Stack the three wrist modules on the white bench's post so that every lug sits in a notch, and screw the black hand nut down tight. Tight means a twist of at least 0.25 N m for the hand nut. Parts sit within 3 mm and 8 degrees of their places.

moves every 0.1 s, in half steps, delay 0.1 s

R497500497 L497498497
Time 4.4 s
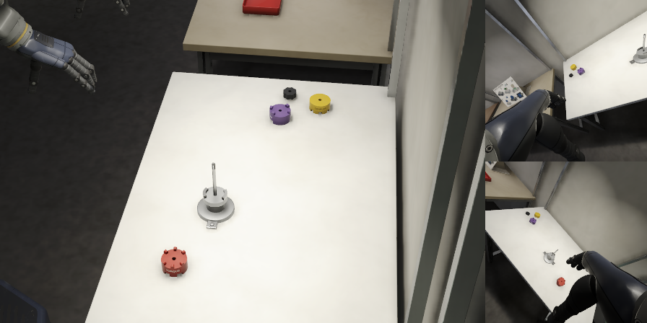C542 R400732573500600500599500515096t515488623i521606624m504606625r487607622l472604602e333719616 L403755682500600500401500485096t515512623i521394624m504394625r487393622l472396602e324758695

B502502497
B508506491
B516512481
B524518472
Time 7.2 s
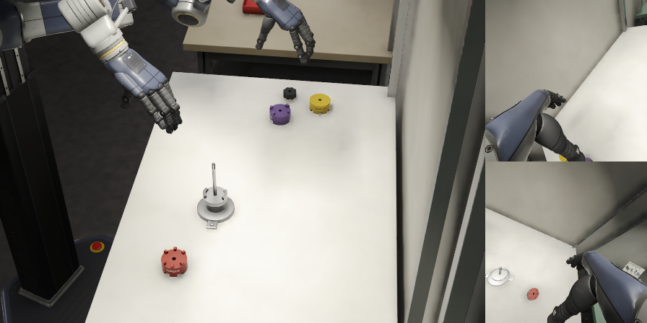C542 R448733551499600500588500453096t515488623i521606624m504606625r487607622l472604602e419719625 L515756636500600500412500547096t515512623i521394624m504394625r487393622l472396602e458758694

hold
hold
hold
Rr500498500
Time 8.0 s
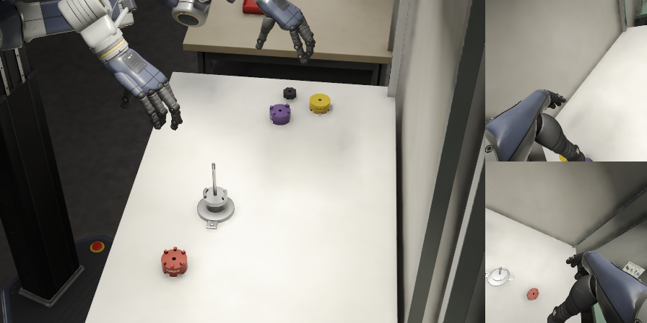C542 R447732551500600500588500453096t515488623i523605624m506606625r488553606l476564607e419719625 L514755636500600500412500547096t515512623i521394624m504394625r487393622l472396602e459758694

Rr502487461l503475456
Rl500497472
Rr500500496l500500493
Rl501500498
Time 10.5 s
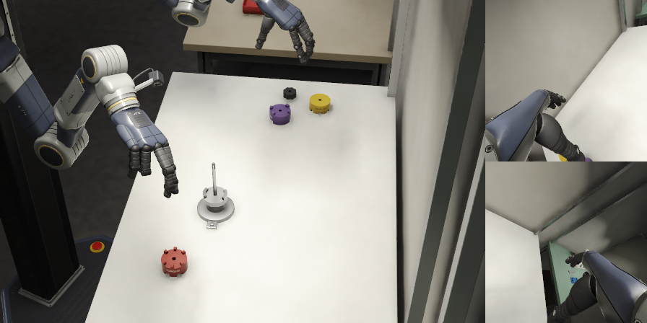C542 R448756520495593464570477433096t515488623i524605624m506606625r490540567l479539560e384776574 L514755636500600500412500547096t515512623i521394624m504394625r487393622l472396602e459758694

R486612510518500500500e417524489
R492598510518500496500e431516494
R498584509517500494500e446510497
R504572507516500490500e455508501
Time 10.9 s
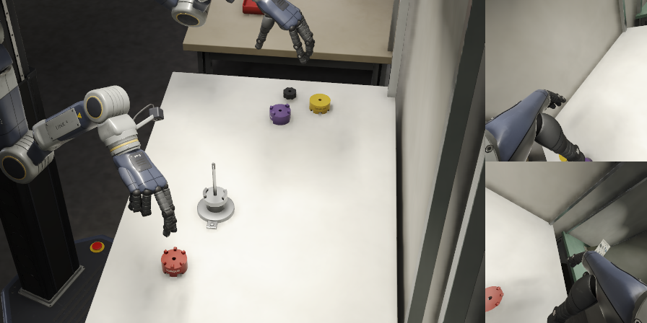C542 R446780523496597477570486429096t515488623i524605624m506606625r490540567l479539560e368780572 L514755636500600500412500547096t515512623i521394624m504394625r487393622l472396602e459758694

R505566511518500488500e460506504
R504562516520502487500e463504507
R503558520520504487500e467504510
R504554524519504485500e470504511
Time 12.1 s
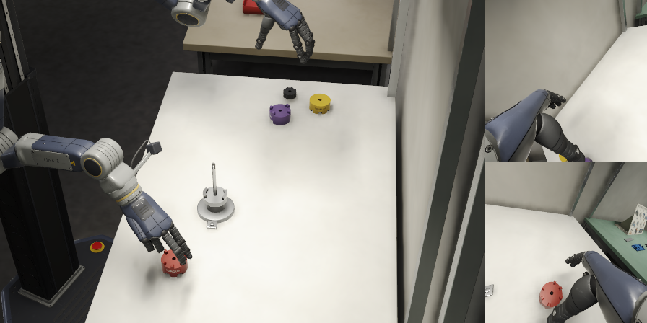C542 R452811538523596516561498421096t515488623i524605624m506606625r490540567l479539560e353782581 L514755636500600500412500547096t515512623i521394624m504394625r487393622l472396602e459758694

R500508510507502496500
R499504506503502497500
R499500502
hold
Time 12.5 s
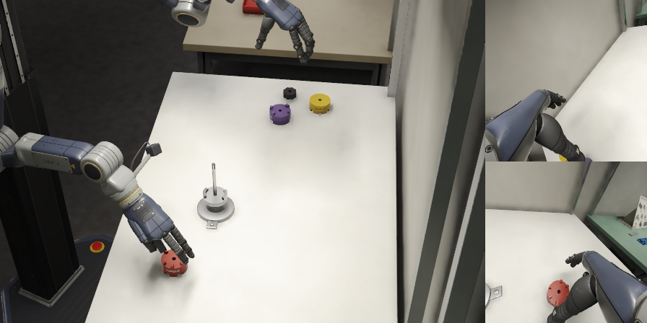C542 R453812540526595519559500420096t515488623i524605624m506606625r490540567l479539560e353782582 L514755636500600500412500547096t515512623i521394624m504394625r487393622l472396602e459758694

hold
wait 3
R496498501
hold
hold
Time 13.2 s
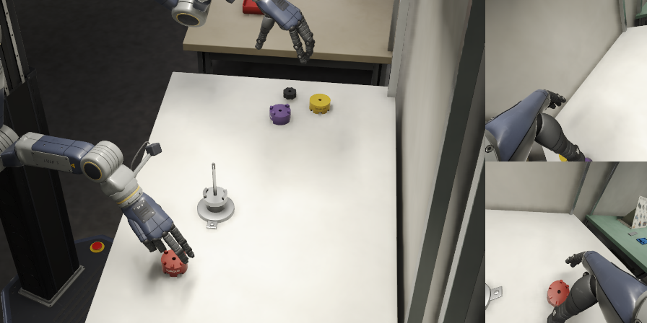C542 R452812540526595519559500420096t515488623i524605624m506606625r490540567l479539560e353782582 L514755636500600500412500547096t515512623i521394624m504394625r487393622l472396602e459758694

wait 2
Li501500500r500507501l500501500
Li502500500m501500500r500533498l502518507
Lm502500500r502561474l505549500
Li502500500r502555453l507563475
Lr504532452l505544455
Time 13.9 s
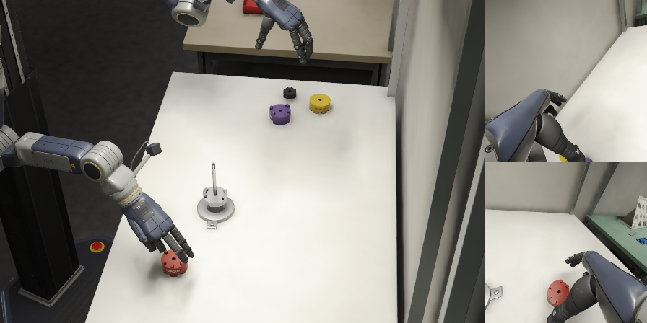C542 R452812540526595519559500420096t515488623i524605624m506606625r490540567l479539560e353782582 L514755636500600500412500547096t515512623i523395624m505394625r486444609l473431608e459758694

Lr502506471l503516461
Lr500501491l501501481
Lr500500494l501500493
L499504504t500493501i500508501m500507500l501500495
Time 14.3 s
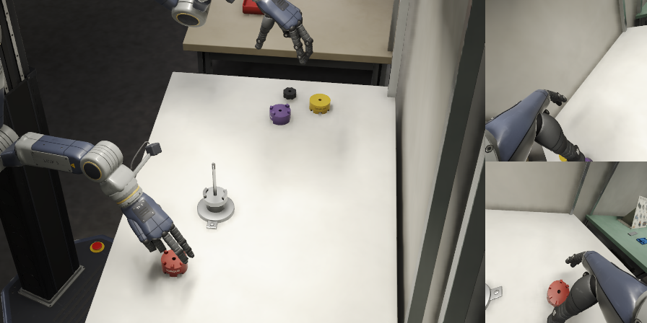C542 R452812540526595519559500420096t515488623i524605624m506606625r490540567l479539560e353782582 L514755636500600500412500547096t515512623i524395624m506394625r490460570l478461564e459758694

L498516511496502501500t500490501m500510500
L499532521495502503500t500492501i500507501m500505500
L500548533493504504500t500498500i500501500
L501562545491504504500t500495501i500503500m500502500
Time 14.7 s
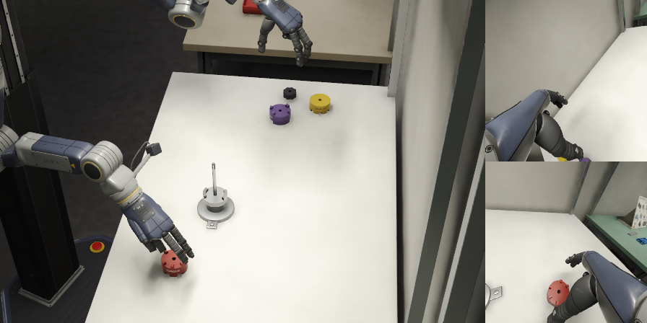C542 R452812540526595519559500420096t515488623i524605624m506606625r490540567l479539560e353782582 L515761639498600497412500548086t515503624i524403626m506401625r490460566l479461559e453763696

L502574551489504507500t500499500i500501500
L502582553487506507500t500495501i500501500m500502500
L503584555487506507500t500501500m500501500
L503584555487506507500
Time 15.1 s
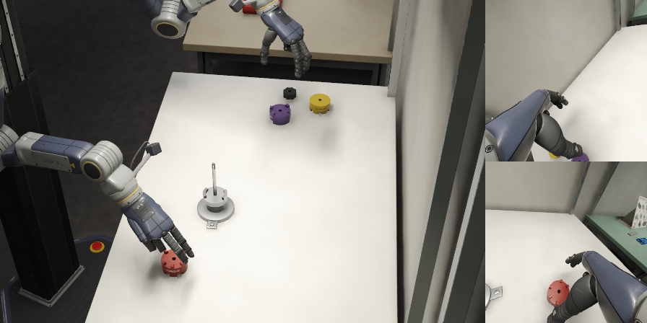C542 R452812540526595519559500420096t515488623i524605624m506606625r490540567l479539560e353782582 L515778650493599489414499552081t515500625i524404626m506403625r490460566l479461559e439771698

L501584555487506507500
L501584555489506507500e467512508
L503582555489506507500
L502576551489506505500
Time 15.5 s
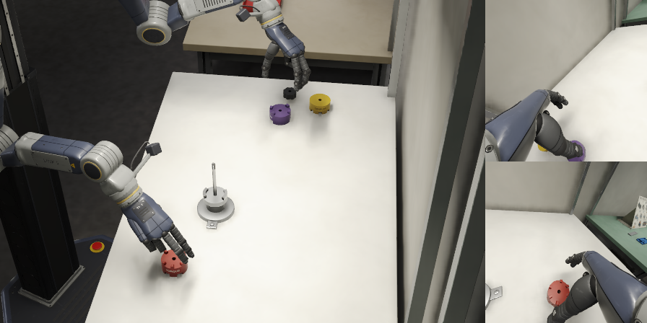C542 R452812540526595519559500420096t515488623i524605624m506606625r490540567l479539560e353782582 L516797662486597480417499556083t515502625i524404626m506404625r490460566l479461559e431774700

L502566543491504504500
L500554535493502504500
L500536525495502503500
L497520513
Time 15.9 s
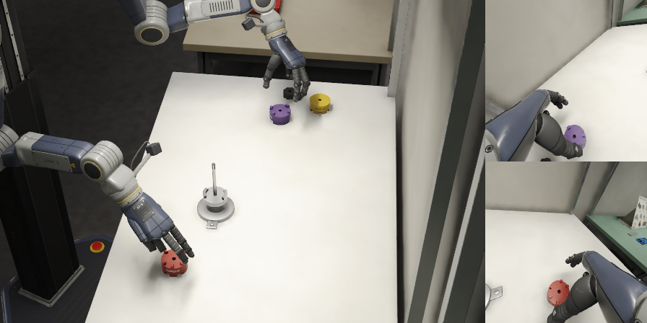C542 R452812540526595519559500420096t515488623i524605624m506606625r490540567l479539560e353782582 L517810670482595474419500558083t515502625i524404626m506404625r490460566l479461559e431774700

L497506505
hold
hold
hold
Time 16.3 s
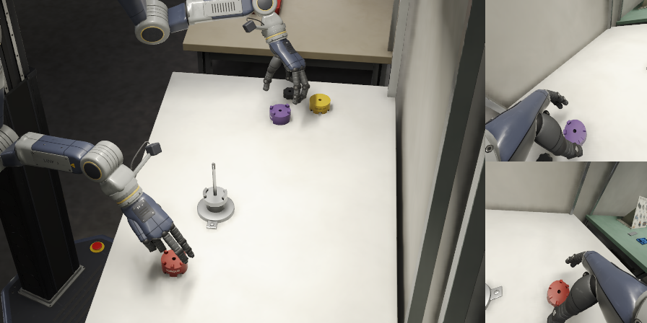C542 R452812540526595519559500420096t515488623i524605624m506606625r490540567l479539560e353782582 L517812672481595474419500558083t515502625i524404626m506404625r490460566l479461559e431774700

hold
hold
L498496499
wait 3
R496510499t500505501i500492501m500495500 L496512501t500497500i500504500m500505500
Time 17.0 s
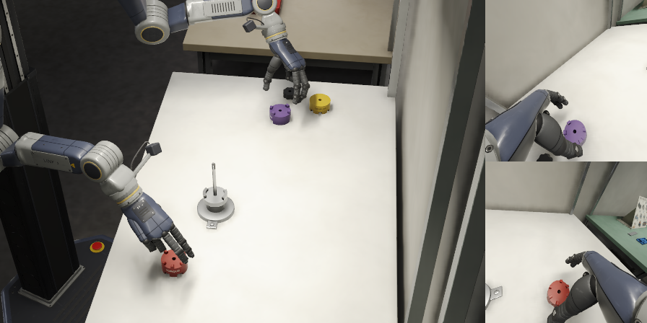C542 R452812540526595519559500420096t515488623i524605624m506606625r490540567l479539560e353782582 L517812671481595474419500559083t515502625i524404626m506404625r490460566l479461559e431774700

R496526499 L496526501
R496540499i500493501m500495500 L498540499i500504500m500505500
R496548499502500500500t500507500i500495500m500495500 L498548499t500497500i500504500m500505500
R496548499i500495500m500495500 L498546499i500504500m500505500
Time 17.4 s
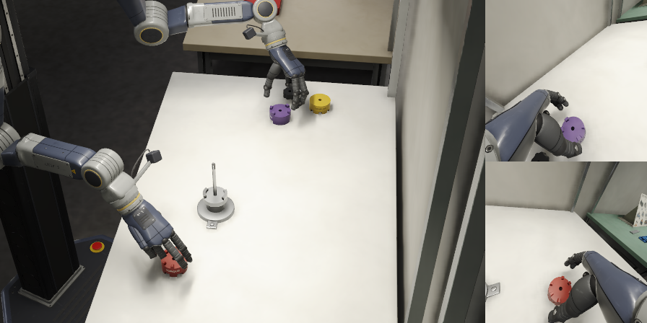C542 R452820540526595520560500420089t515494624i524596626m506600625r490540567l479539560e352782585 L517820671481595474419500559074t515498625i524409626m506410625r490460566l479461559e430775699

R498540499t500506500m500495500 L498540500t500497500i500504500m501505500
R498532500t500506500i500496500m501495500 L496530501t500497500i500504500m501505500
R496524501t500507500i500496500m501495500 L496522501i500504500m500505500
R496512501t500506500i500496500m500495500 L498512499t500497500i500504500m500505500
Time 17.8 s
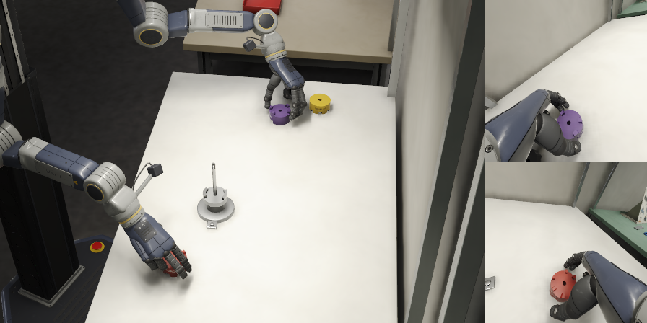C542 R452828540526594520560501420074t515502624i524590626m507594625r490540567l479539560e352782586 L516828672481595474419500559065t515495625i524414626m507416625r490460566l479461559e430775698

Rt500506500i500496500m500495500 Li500505500m500505500
Rt500506500i500496500m500495500 Lt500497500i500505500m500505500
Rt500505500i500496500m500495500 Lt500497500i500505500m500505500
Rt500505500i500495500m500495500 Li500505500m500501500
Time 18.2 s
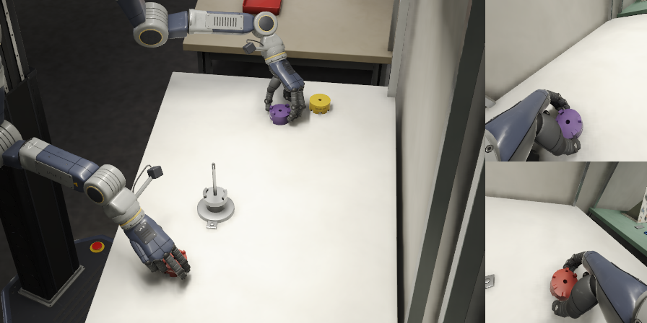C542 R452828540526594520559501420062t515509624i524585625m506588625r490540567l479539560e352782586 L517828671481595474419500559056t515492625i524420626m506422625r490460566l479461559e430775698

Rt500505500i500495500m500495500 Lt500497500i500505500m500499500
Ri500495500m500495500 Lt500501500i500505500
Rt500504500i500501500m500495500 Lt500498500i500502500m500503500
Rt500499500i500501500m500495500 Lt500492499i499504499m500506499r500499498l500500498
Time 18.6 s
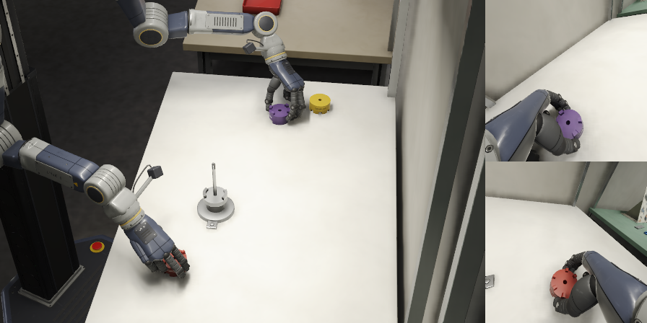C542 R452828540526594520559501420054t515513624i524582626m506582625r490540567l479539560e352782586 L517828671481595474419500559055t515492625i524424626m506421625r490460566l479461559e430775698

Rt500503500i500498500m500499500r500500499 Lt501485499i499505499m500508498r500500497l501500497
Rt500509499i500494499m500497499r500500498l500501498 Lt501485499i499506499r500500497
Rt501515498i499492499m500495498r500500497l501500497 Lt501484499i500508499m500508499r500500497l501499497
Rt501515498m500494498r500500497l501500497 Lr500500497
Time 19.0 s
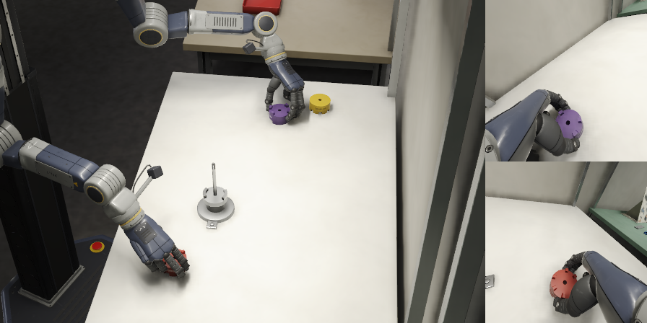C542 R452828540526594520559501420052t515514624i524580625m506582625r490540565l479539558e352782586 L517828671481595474419500559051t515490625i524424625m506424625r490460563l479461556e430775698

Rt501515499i499492500m500492499r500500497l501500497 Lr500500497l500500498
Rt501515498r500500497 Li499508499m499508498r500500497l500500498
Rr500500497l500500497
Rm500493499r500500497 L498494500r500499497l500499498
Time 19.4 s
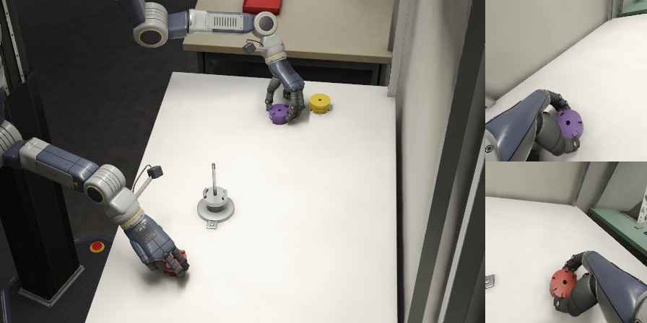C542 R452828540526594520559501420051t515515624i524580626m506581625r490540561l479539555e352782586 L517828671481595474419500559051t515490625i524425625m506424625r490460559l479460553e430775698

L498482500
Rr500501497l500501498 L498468499
L490452486498502500500r500499499l500499499
L482438469498506500500e493500504
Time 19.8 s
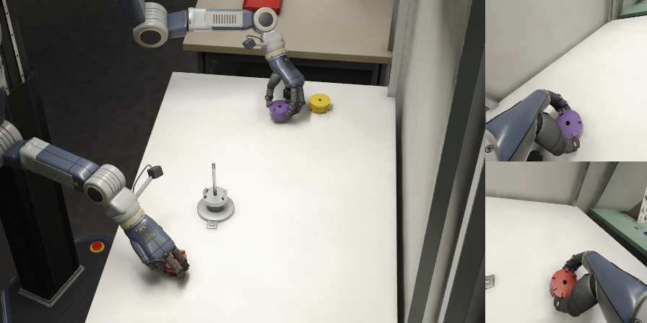C542 R452828540526594520559500420051t515515624i524580626m506581625r491540558l479540553e352782586 L516822670481594473419500559051t515490625i524425625m506424625r490459557l478459552e430775698

L473436449500508500500
Rr499501499l500501499 L465440432500508500500r499499499l500499499
L460446421500508500500
L460452419500508500500
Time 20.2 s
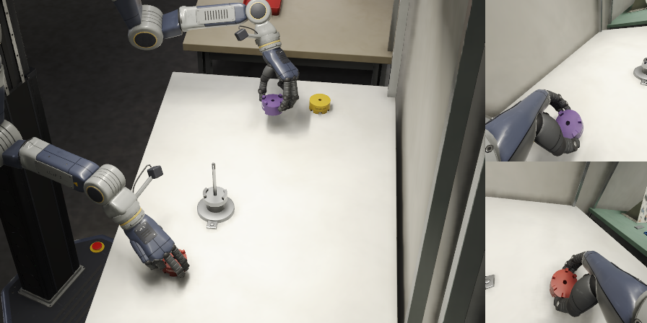C542 R452828540526594520559500420051t515515624i524580626m506581625r490541557l478541552e352782586 L509809657480595475423500564051t515490625i524425625m506424625r490458556l478458551e426777696

Rr500502499l500501499 L459456415500510500500
L457458416500510500500
L458460418500510500500
L457460416498510500500
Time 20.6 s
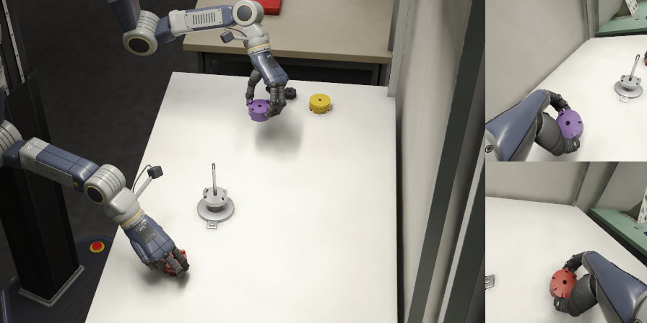C542 R452828540526594520559500420051t515515624i524580626m506581625r490543556l478542551e352782586 L500800638478595477428500569051t515490625i524425625m506424625r490458556l478458551e425778692

L457460416498510500500e516496496
L460460417500508500500
L460460417500508500500
L457462416498510500500
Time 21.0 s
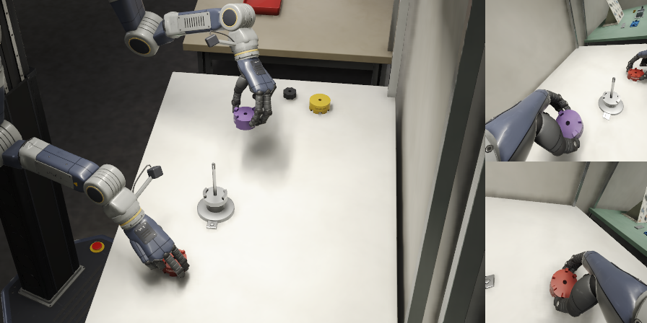C542 R452828540526594520559500420051t515515624i524580626m506581625r490543556l478542551e352782586 L491792620476595478432500574051t515490625i524425625m506424625r490458556l478458551e429777690

L457466414498510500500
L457470414500508500500
L457478414500506500500
L457490414500506500500
